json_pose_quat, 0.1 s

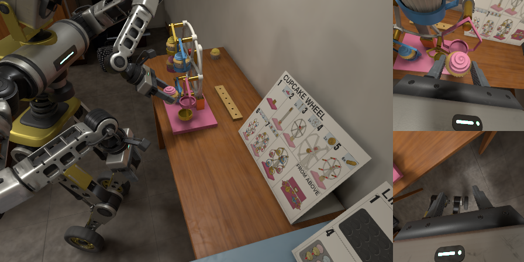R 388 -213 139, 17 18 -97, 20 -97 -14, 64. L 416 71 209, 69 30 -66, 40 -92 0, 58. Base. Camera 670 -656 768, -15 70 -70, 98 21 0
{"right": {"position": [0.388, -0.213, 0.139], "rotation": [0.081, -0.988, -0.095, -0.095], "gripper": 0.064}, "left": {"position": [0.416, 0.071, 0.209], "rotation": [0.082, -0.892, -0.186, -0.403], "gripper": 0.058}, "base": [0.000, 0.000, 0.000]}

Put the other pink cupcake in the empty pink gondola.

{"left": {"position": [0.433, 0.079, 0.210], "rotation": [0.082, -0.891, -0.187, -0.406], "gripper": 0.054}}
